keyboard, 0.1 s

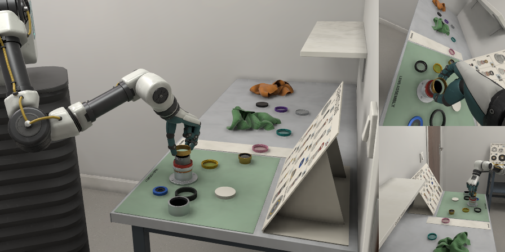R -38 504 1194, 0 100 0, 70 0 72, 43, tips 16 17 125, 24 74 125, 7 75 125, -10 42 56, -22 42 51. Base. Camera 604, -1 34 94, 100 3 0

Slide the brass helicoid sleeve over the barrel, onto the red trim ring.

> f3 l1 x14
